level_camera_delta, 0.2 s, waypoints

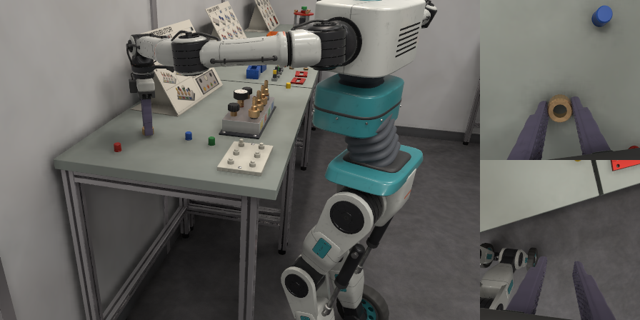R 377 362 1688, 0 100 0, 63 0 78, 40. L -277 513 1285, 1 100 -1, 28 -1 -96, 35. Base. Camera 1390, 1 43 90, 100 -2 0

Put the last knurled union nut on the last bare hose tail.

L501494501500499501486 B500500500
